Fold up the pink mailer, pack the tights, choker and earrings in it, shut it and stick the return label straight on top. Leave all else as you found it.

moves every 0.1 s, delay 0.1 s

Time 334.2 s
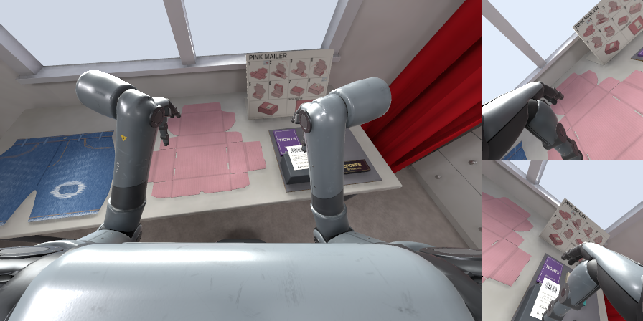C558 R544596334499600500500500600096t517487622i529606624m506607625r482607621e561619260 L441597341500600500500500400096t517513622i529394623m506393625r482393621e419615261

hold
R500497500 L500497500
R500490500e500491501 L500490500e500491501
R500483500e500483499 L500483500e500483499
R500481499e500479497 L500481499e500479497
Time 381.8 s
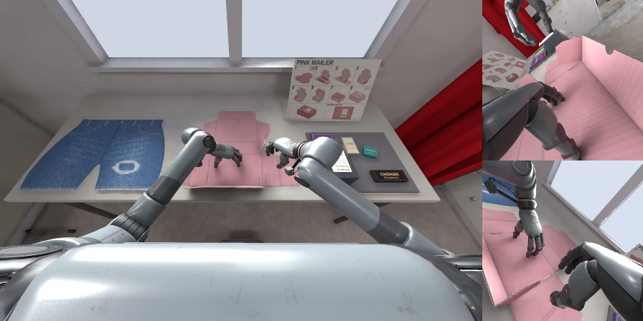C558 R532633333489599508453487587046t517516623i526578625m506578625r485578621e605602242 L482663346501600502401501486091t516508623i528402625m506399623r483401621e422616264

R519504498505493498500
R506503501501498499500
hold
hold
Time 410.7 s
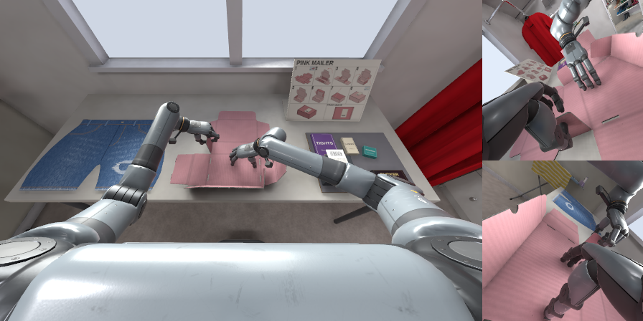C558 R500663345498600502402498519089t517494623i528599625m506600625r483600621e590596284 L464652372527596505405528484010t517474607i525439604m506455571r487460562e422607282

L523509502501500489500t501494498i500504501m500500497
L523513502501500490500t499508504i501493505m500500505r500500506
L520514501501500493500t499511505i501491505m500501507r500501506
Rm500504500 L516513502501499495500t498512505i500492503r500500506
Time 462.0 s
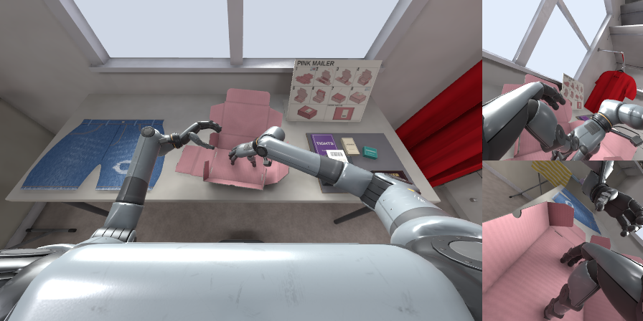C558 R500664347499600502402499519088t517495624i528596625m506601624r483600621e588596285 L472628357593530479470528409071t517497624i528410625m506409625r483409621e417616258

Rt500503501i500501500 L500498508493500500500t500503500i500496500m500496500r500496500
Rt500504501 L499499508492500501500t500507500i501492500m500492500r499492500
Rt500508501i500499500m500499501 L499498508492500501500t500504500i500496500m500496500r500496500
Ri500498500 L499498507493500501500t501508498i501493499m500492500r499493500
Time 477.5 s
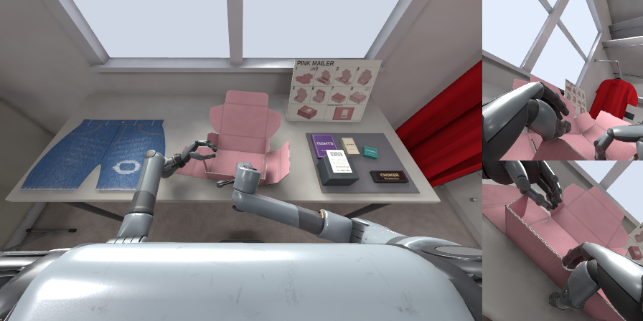C558 R497663325499600493498507600049t517513624i526578624m506579624r484581621e579615261 L468646351597522491482545413010t517466623i525439625m506440624r486439621e425620252

Ri501507502m500504502
Rm500505502 Lt499503500
Ri501508501 L499497500
L498492499
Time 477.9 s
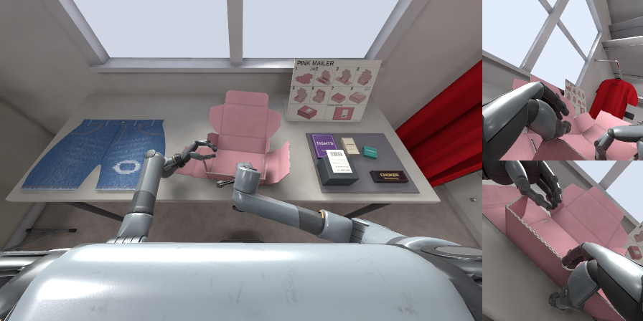C558 R497662325499600493498507600050t517513624i526578625m506580625r484581621e579615261 L468646351597522491482545413010t517467623i525439625m506440624r486439621e425620253

R501513498i501509500m500505501 L495485499
Ri501509500 L491480500
Ri501509500m500505501 L479478505500499501500t501498500
Ri501510501 L466480510501498503500t501500500i500498500m500497500r500498500
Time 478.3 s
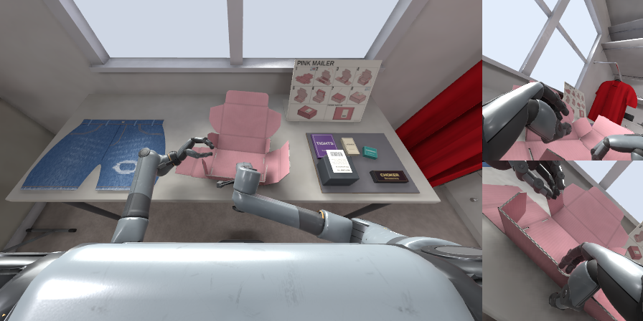C558 R497662325499600493498507600051t517512624i527579624m506581624r484581621e579615261 L465638350597522491482546413013t516469623i525439625m506440624r486439621e423620249

L467491520503495509500
L477503529505490517500i500498500r500498500
Ri501510500 L485510533506488522500t500502500i500498500m500498500r500497500
L488513534506487523500i500498500
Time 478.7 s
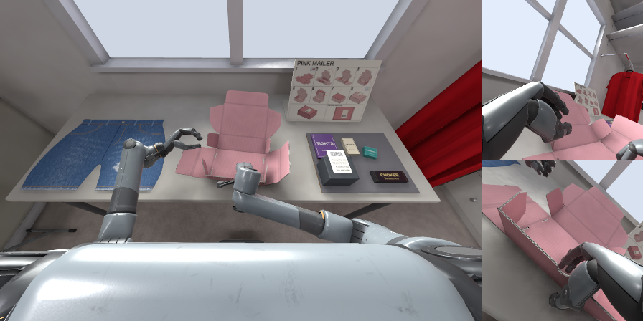C558 R497662325499600493498507600052t517512624i527580625m506582624r484581621e579615261 L452636359592540504483547414015t517469623i525437625m506437624r486437621e417617251

L489515533506486523500t500503500i500497500m500497500r500497500
Rt500500499i501511500 L492516532506487523500t500502500i500498500m500498500r500499500
L502520525505490517500t500502500i500498500m500498500r500498500
Rm500503502 L513524516503494510500
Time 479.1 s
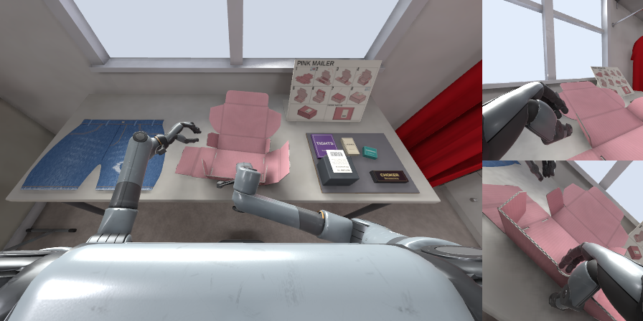C558 R497662325499600493498507600052t517512623i527580625m506582624r484581621e579615261 L448643373571566524483550415021t517472623i525434625m506434624r486434621e415616254

L518523508
Ri501511500 L517519504
Rt500500501 L511512502
Ri501512500
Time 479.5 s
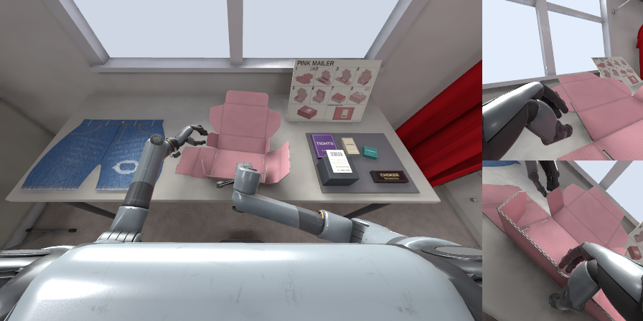C558 R497662325500600493498507600052t517512623i527580625m506582624r484581621e579615261 L455651376567569528483550415022t517472623i525434625m506434624r486433621e420617256

L500502502
hold
L500502502
Rt500501500 L504499500500499501500
L510495497500498502500
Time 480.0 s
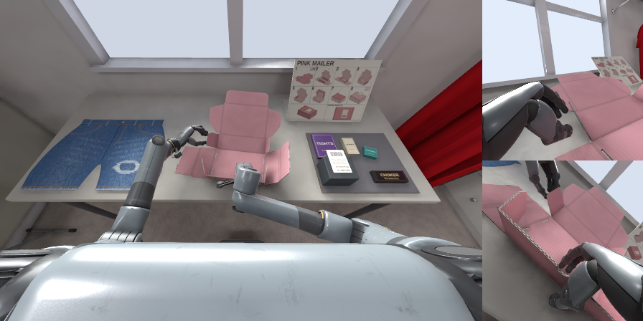C558 R497662325500600493498507600053t517512624i527581625m506582624r484581621e579615261 L455651376566570528483550415022t517472623i525434625m506434624r486433621e421618256

Ri501512500m500503502 L516493494500497504500
L521493493501496507500
Rt500502500 L525494495502495510500
L526497497502494511500e520507487
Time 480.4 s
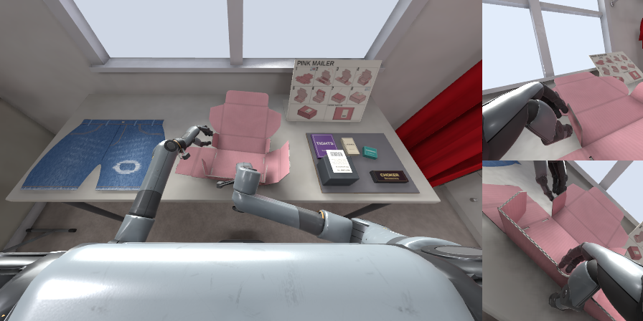C558 R497662325500600493498507600053t517512624i527581625m506582625r484581621e579615261 L463648373558574532483550415022t517473623i525434625m506434624r486433621e423620250

L526502500502494510500e522506491
Rm500502502 L526506502502494510500e527505495
L525510505501495510500e528504498
L523513507501495509500e528502501
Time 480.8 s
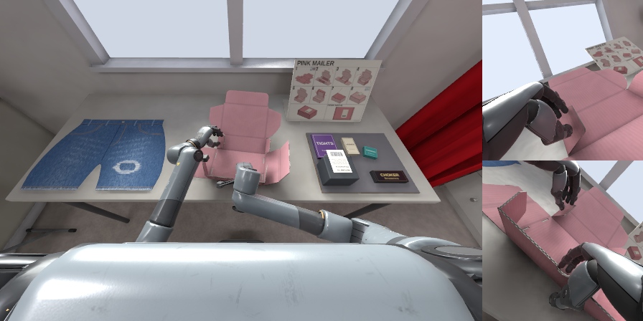C558 R497662325500600493498507600053t517513624i527582625m506582625r484581621e579615261 L474648372543581540483550415022t517473623i525434625m506434624r486433621e433622245

Ri501510500 L519514507501496507500e523501502
L514514506501497505500e516500503
Rt499500500i501509500 L507510505501498503500e508500502
hold
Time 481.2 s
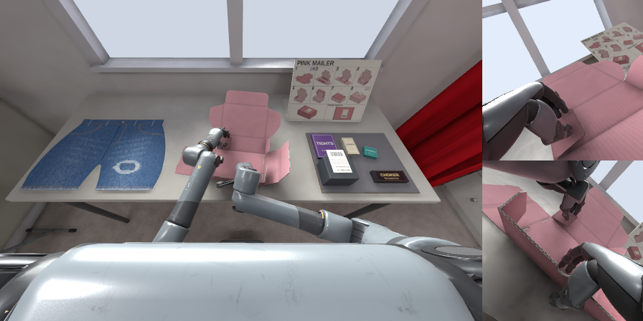C558 R497662325500600493498507600053t517513624i527583625m506581625r484581621e579615261 L481653374533584543483550415022t517473623i525434625m506434624r486433621e443623246

Ri501508500 Li500499500
hold
Rt501500500 Lt500501500
Ri501507500
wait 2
Ri501506500 L493495500499501499500i500501500e485500499
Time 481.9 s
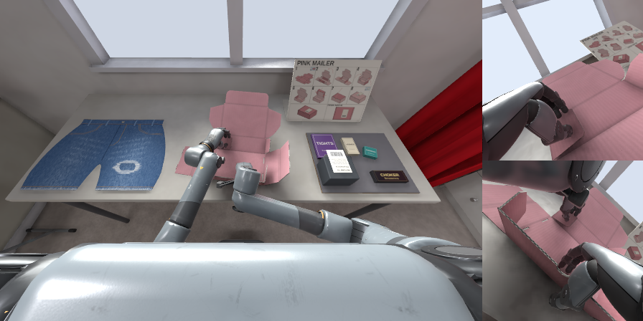C558 R497662325500600493498507600053t517512624i527583625m506581625r484581621e579615261 L481653374533584544483551415023t517473623i525433625m506434624r486433621e443623247

L487488497499502497500e468499498
Rm500503501 L482482494499503495500e458496497
L480477493498503494500e457493497
Ri501506500 L477466494498504493500e456490499
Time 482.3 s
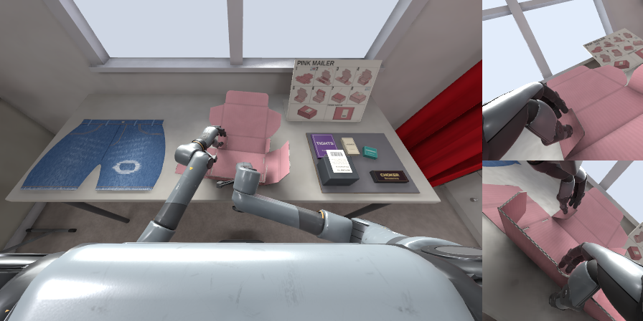C558 R497662325500600493498507600053t517512624i527582625m506581625r484581621e579615261 L475647372538583542483551415023t517473623i525434625m506434624r486433621e432622246

L476458496497504491500t500501500i500498500m500498500r500499500
Ri500505500 L483465499491503485500
L490476502486503480500t500502500i500498500m500498500r500498500
Ri500504501 L496485504484502478500
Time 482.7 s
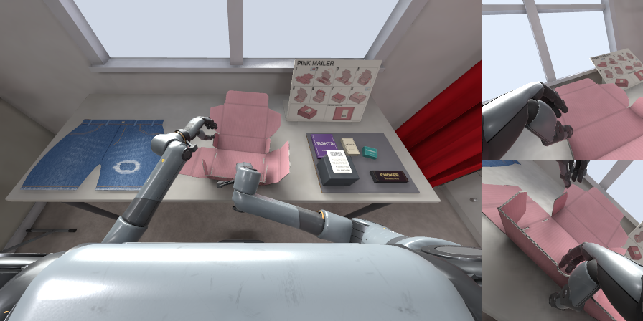C558 R497662325500600493498507600053t517512624i527583624m506581624r484581621e579615261 L468631369555577532488545411025t517474623i525432625m506432624r486432621e415617247

L499491504484501478500t500502500i500498500m500498500r500498500
L499493503484501477500
Rt500500499 L499492503484502477500t500502500i500497500m500498500r500498500
Ri500504500 L499493503483502478500t500502500i500498500m500498500
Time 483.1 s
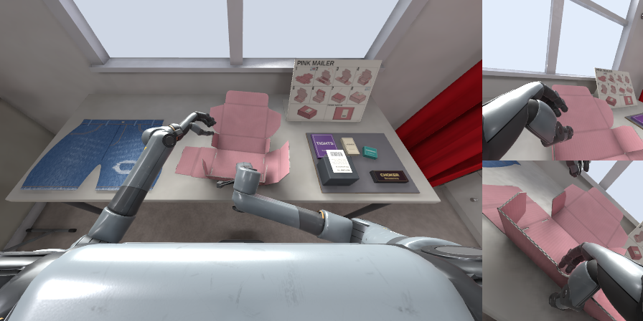C558 R497662325499600493498507600053t517512624i527582625m506581625r484581621e579615261 L468625369579560513498525403029t517476623i526430625m506430624r485430621e409613251

L500493502483501478500t500503500i500498500m500498500r500498500
L500494502483501477500
Ri500503501 L500495502484501478500t500502500i500498500m500498500r500498500
Rt500500501m500504502 L501495502486501481500
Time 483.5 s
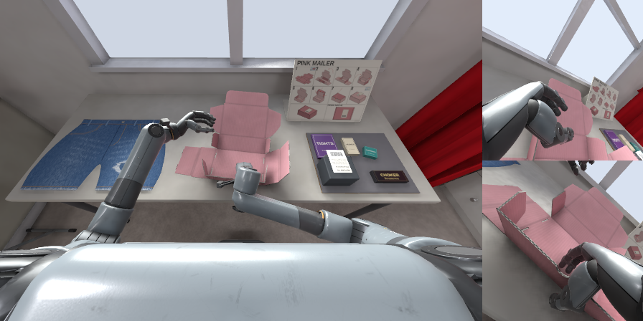C558 R497662325499600493498507600053t517512623i527582625m506581624r484581621e579615261 L468621368595531499500499400034t517479623i526428625m506428624r485428621e409613255

L501496502489501485500
L500498502494501492500
Ri500503500 L500501502498500498500
Rt500501500m500505501
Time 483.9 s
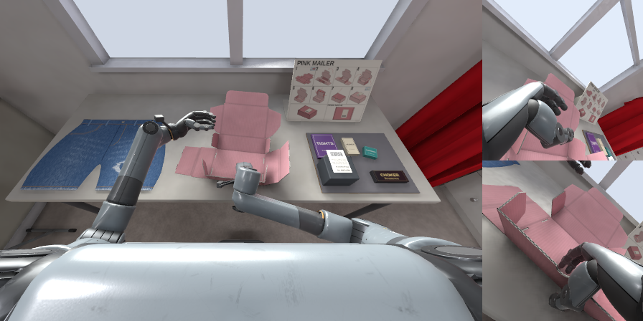C558 R497662325499600494498506600053t517511624i527582625m506581625r484581621e579615261 L469618368599513495497487401036t517479623i526427625m506427624r485427621e411614256

L500502502
hold
Rt500501500 Lt500504501i500495501m500498501r500499500
Ri500502500 Lt500514502i501485502m500490502r499494501
Lt500524501i502478501m500478502r499483502
Rt500501500 Lt500527498i503474498m500477501r498478501
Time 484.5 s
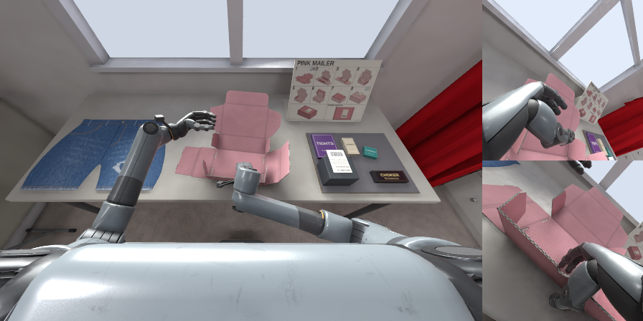C558 R497662325499600493498507600053t517512624i527582625m506581624r484581621e579615261 L469618368599513496497487401046t516485625i526420626m506423626r485425622e411614256

Lt501520497m500478499r498478499
Rt500502500m500505501 Lm500486497r498482497
Ri500501501 Li500497499m500492498r499489498
Rm500506502
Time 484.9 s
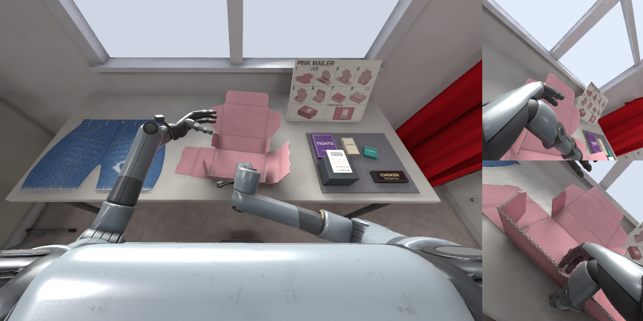C558 R497662325499600493498507600053t517512623i527582624m506581624r484581621e579615261 L469618368599513496497487401096t517511622i529395624m506396626r482398622e411614256

L501504503
L506516509
L512528516
Rt499500500 L512535515
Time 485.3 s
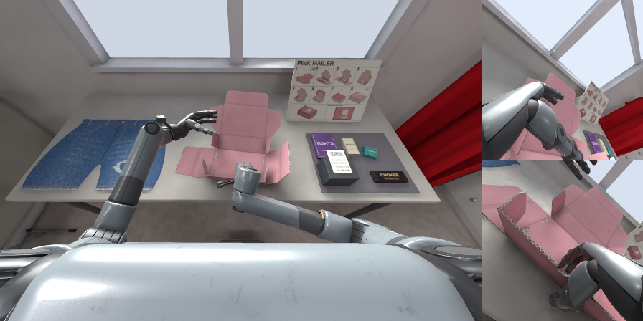C558 R497662325499600494498506600052t517513624i527582625m506581625r484581621e579615261 L470621369599513495497487401096t517513622i529394623m506393625r482393621e412614258

L509536509
Ri500501500m500506501 L504530504
L500522501
L499513501
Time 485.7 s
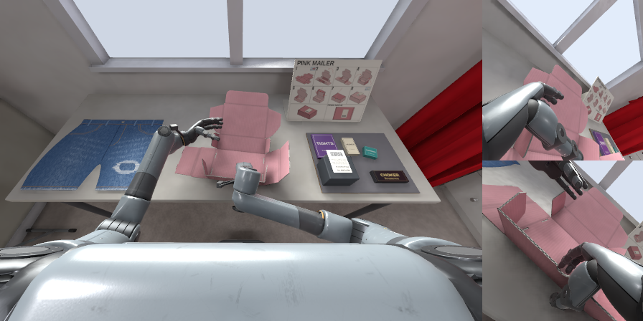C558 R497662325499600493498506600052t516513623i527582625m506581625r484581621e579615261 L474635373599513495497487401096t517513622i529394623m506393625r482393621e419615262

Rt501499500i500500501
hold
hold
Rt500500501
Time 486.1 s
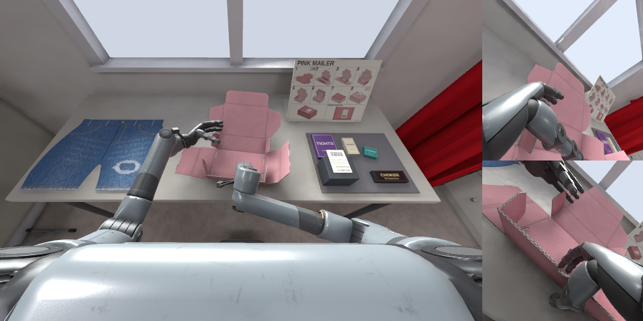C558 R497662325499600493498507600053t517512623i527581625m506581625r484581621e579615261 L474638373599513495497487401096t517513622i529394623m506393625r482393621e419615262

R501513498i500500499 L500502501
Ri500500499 L499502496
L499502490
Rt500504500i500497501m500501501r500496500 L499500485
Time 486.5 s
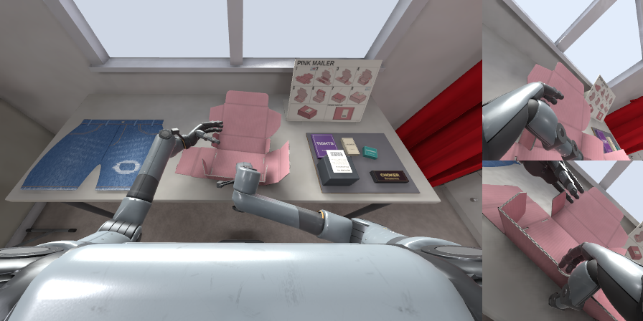C558 R497662325499600493498507600054t517511624i527582624m506582624r484581621e579615261 L474638371599514495497487401096t517513622i529394623m506393625r482393621e419616261

Rt501510498i500494500m500498500r500495500 L499498482
Rt501517498i499490500m500495500 L499498481501500500500
Rt501510498i499492500m500497500 L500498481501500500500
Ri499491500m500495500r500497500 L500500480501500499500r500502501
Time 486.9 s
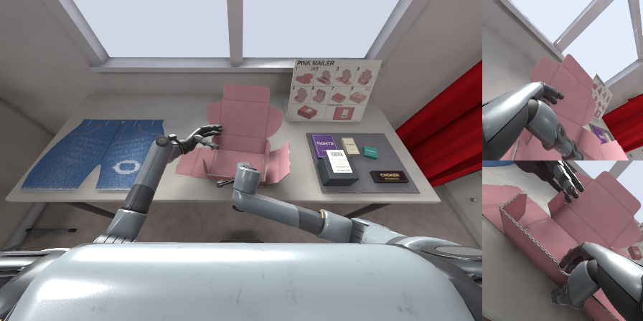C558 R497662325499600493498507600040t517523623i527580624m506579624r485577621e579615261 L474636363599514496498489401096t517513622i529394623m506393625r482392621e417617252

R501513496t500499500m500496500r501494500 L500502479502500499500
Rt500497501i499493500 L499503480502500499500
Rt500497501i499494500r500496500 L499505481502501500500r500503500
R501514495t500497501r500497500 L499507481503501500500
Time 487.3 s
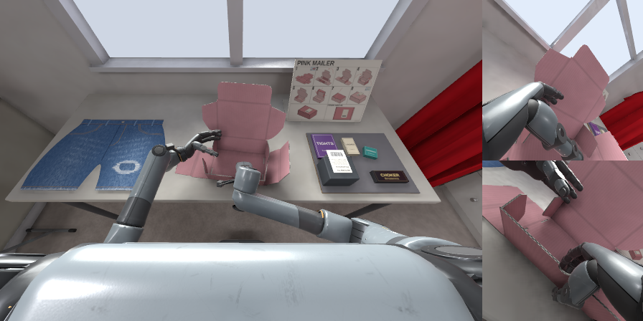C558 R497662325499600494498506600038t517522623i526579624m506574624r485571621e579615261 L473636354599514497498493400096t517513622i529394623m506393625r482392621e417618243

Rt500498500 L499508481503500499500
Rt500498500i500495500r500499500 L498508484503500499500
Rt500498500 L498508487503500499500r500501501
L499506493
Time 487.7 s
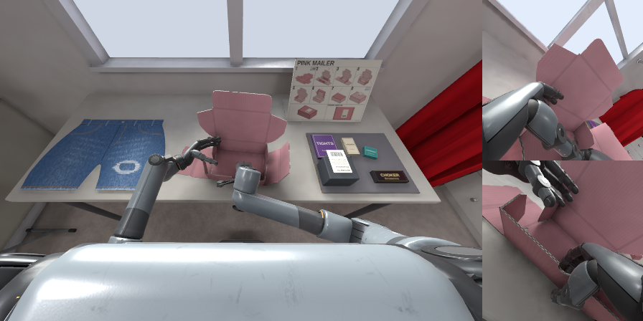C558 R497662325499600494498506600041t517519623i526579624m506574624r485569621e579615261 L473638347599514497497500400096t517513622i529394623m506393625r482393620e418619235

L500504498500500500500
Rm500501501
hold
Ri500495501 L499502501499501500500
Rt500499500 L497504501501504500500
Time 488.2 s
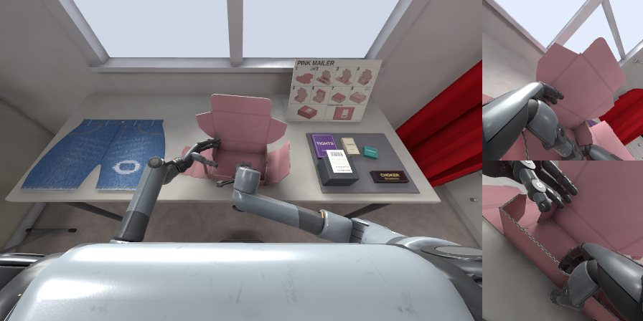C558 R497662325499600494498506600042t517518623i526579624m506574624r485569621e579615261 L473639345599514498497501400096t517513622i529394623m506393625r482393621e419619234

L495505500503507499500
L493506499504510499500
L492506499505511499500
L492506499505512499500
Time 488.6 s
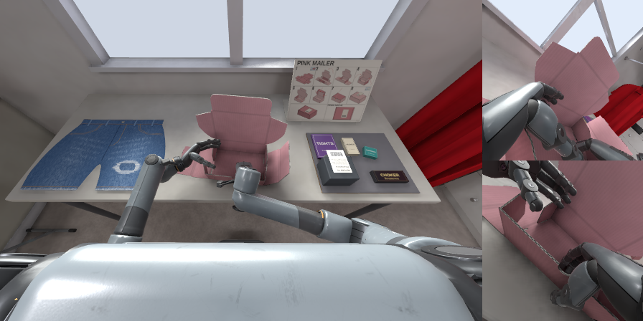C558 R497662325499600494498506600043t517517623i526579625m506575624r485569621e579615261 L471640344598513489488506401096t517513622i529394623m506393625r482393621e418619238

L492506499505511498500t500498501i500502501m500503500r500503500
L494506501506507498500t500496501i500504501m500501500
L497505502505504499500t500490503i499510503m500503501r500505500
L499504502504501500500t500479504i499514503m500507501
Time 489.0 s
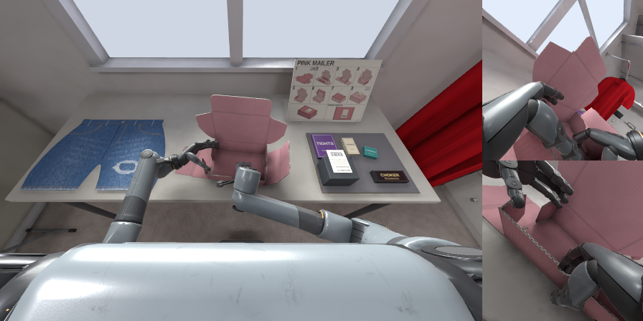C558 R497662325499600494498506600043t517517623i526579625m506574624r485569621e579615261 L468641343596513476474517405096t517512622i529396624m506394625r482395621e418618246

L499505502504499500500t500479504i499515502m500508501r500505500
L499505502503499499500t500474501i499516500m500509500
L499504503503499499500t500481500i499512499m500507500r501506500
L499504503503499499500t500484499i500509499m500507499
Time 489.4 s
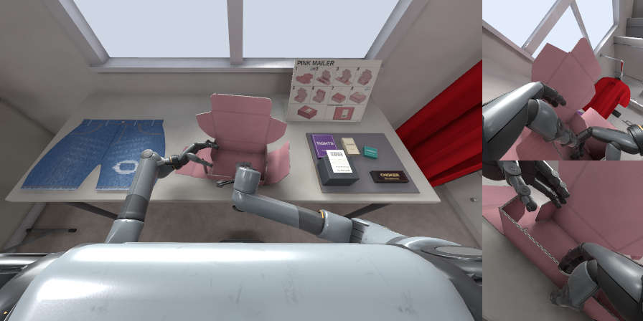C558 R497662325499600494498506600043t517517623i526579625m506575625r485569621e579615261 L468642343596514477474524406062t517488627i527415627m506403626r483400621e419619248

L500504503503499499500t501491497i500506498m500506499r501506500
L500504503502499500500t500524497i501486498m500500499r500505500
L500504503501499500500t499507498i500504499m500516500r502525501
L499504503501498500500t499508499i500501500m500512500r502520500
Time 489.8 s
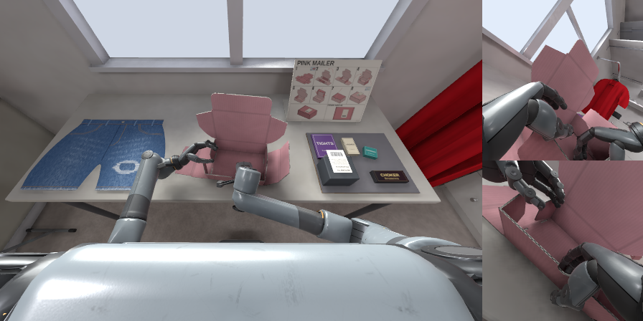C558 R497662325499600494498506600043t517517623i526579625m506575625r485569621e579615261 L468643344597515479475529408045t518477625i526421625m506410625r483405620e421619248

L500504503502498500500t499508499i500496500m500501500r501510500
Rt500496500i500502500m500507500r499512500 Lt499513499m500492500
Rt500495500m500508500 L500504503501499500500t498507499i500498500m500499500r500501499
Ri500502500m500508500 L500505503502499500500t497506499i500501500m500500499r500500499
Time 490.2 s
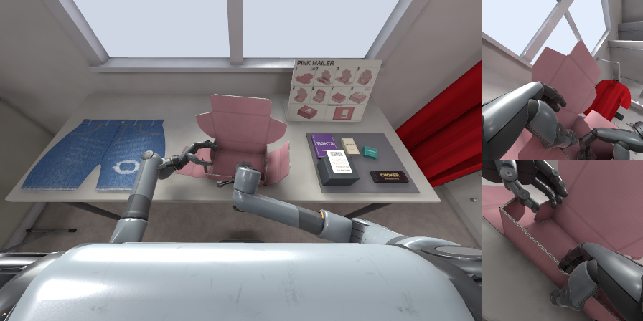C558 R497662325499600494498506600044t517516623i526579624m506575624r485572621e579615261 L468643345597516481477533408058t519490624i527415625m506415625r484420621e421619248

Ri500502501m500507501 L500505502502499499500t497499500m500503500
Rm500506501r500501500 L500506502502498499500t498494500i500501500r500497501
L500506502503498499500t499481498i499508499m500505499r500501501
Rm500505501 L500506503503499499500t500471494i499516498m500509498
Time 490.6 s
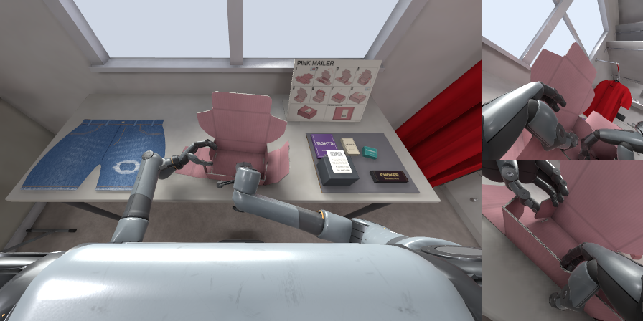C558 R497662325499600494498506600052t517512623i527581624m506580624r484581621e579615261 L468643346597516484479536409056t519489624i527416625m506417625r484419620e422619249

Rm500505501 L500506504503499499500t500468491i498520497m500512498r500505500
L500505504503498499500t500478493i499515497m500512498
L500505503503498499500t500493498m500506499
Ri500501501 L500505503502499499500t499506503i500499500m500501500r500503500
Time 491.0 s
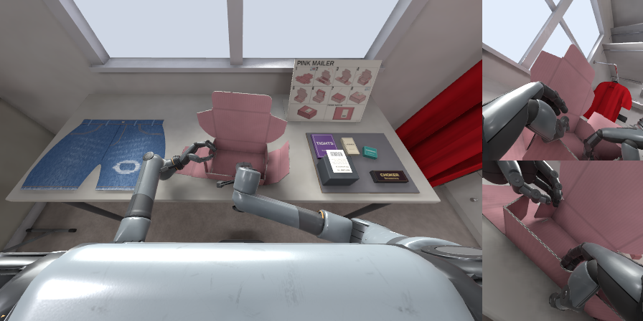C558 R497662325499600494498506600053t517512623i527581624m506581624r484581621e579615261 L468644347598517487481542411006t520455616i525437622m506429622r485421621e424620250

L500505503501499500500t498519507i501492503m500496502r500503500
Lt497525506i501488503m500494502r500503500
Rm500504502 L500505501t497524505i501490502r500503500
Ri500501501 L500506500499500499500t496523503
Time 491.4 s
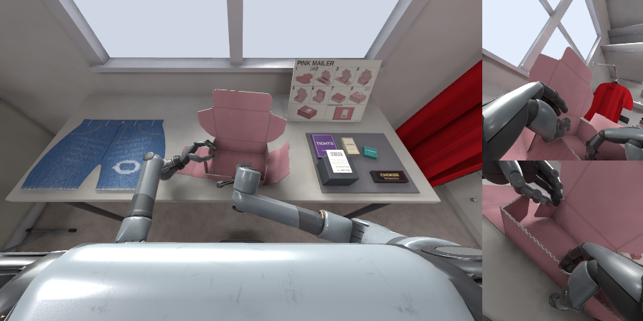C558 R497662325499600494498506600053t517512623i527581624m506582624r484581621e579615261 L468644348598517489482545413018t520464621i526431624m506428624r485423621e424620250

Lt494520501i500498500r500503500
L501508499t494518500
R501514498m500504502 Lt493515500
Ri500502501
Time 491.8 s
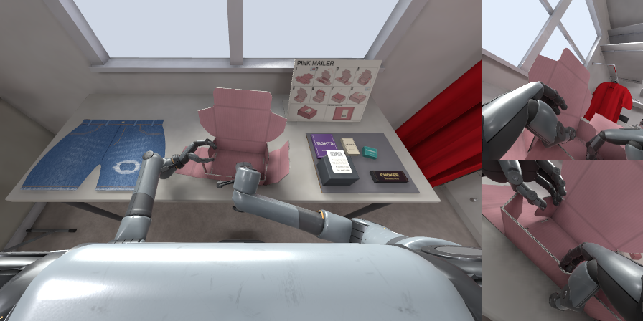C558 R497662325499600494498506600052t517512623i527581625m506582624r484581621e579615261 L468643348598518488481544412039t520481624i526426625m506426624r485425621e424620251

Lt493508499r500502499
Lt497496499i500501500r500501500
R501514497 Lt500484498i500506499m500502500
Ri500503500m500504501 Lt501475495i499511498m500505499
